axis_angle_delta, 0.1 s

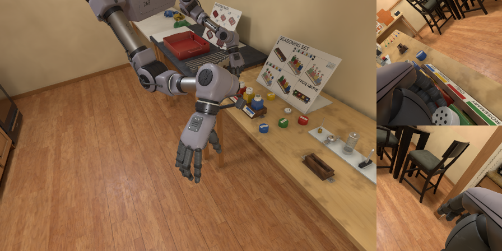R 576 -419 323, 13 -4 -99, -2 -100 3, 96, tips 15 -12 123, 26 105 124, 5 106 125, -16 106 122, -40 102 103. L 237 352 109, 1 0 -100, -70 71 0, 27, tips 15 -23 124, 22 -66 125, 5 -65 124, -12 -43 56, -28 -40 50. Base. Camera 833 -737 809, -53 55 -64, 79 60 -13

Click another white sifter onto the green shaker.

right position: 0.0 -0.1 0.1
left position: -0.1 0.1 0.0; rotation: 0.45 0.86 0.25 0.3; gripper: 2.8; thumb: 0.0 0.1 0.0; index: 0.0 -0.1 0.0; middle: 0.0 -0.1 0.0; ring: 0.0 0.0 0.0; little: 0.0 0.0 0.0
